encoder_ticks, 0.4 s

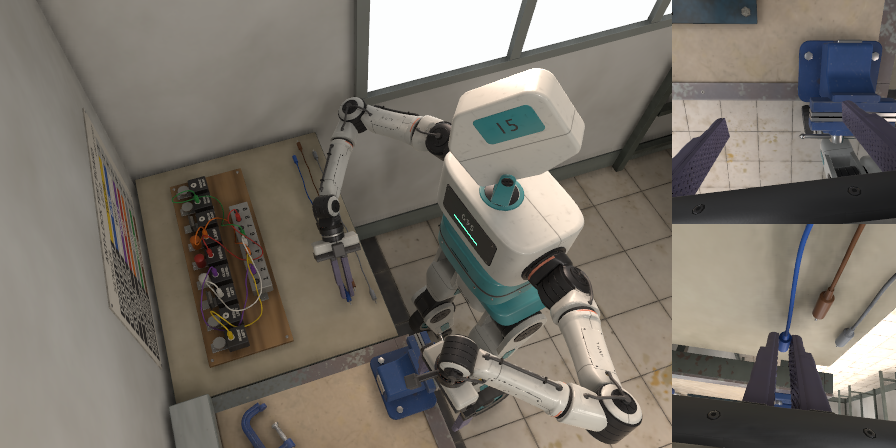R joints 53 63 -74 113 99 -45 133, 412 -119 39, 12 69 -71, -99 15 -1, 13. L joints 125 61 -102 108 112 -103 48, 399 300 281, 0 0 -100, 0 -100 0, 128. Torso joints 397. Base. Camera 742 540 1576, -22 -48 -85, -89 45 -2
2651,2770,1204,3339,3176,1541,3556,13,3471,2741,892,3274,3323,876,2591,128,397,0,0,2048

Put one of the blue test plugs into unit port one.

2834,2754,1226,3408,3114,1322,3581,0,3469,2742,891,3276,3321,878,2591,128,398,0,0,2048
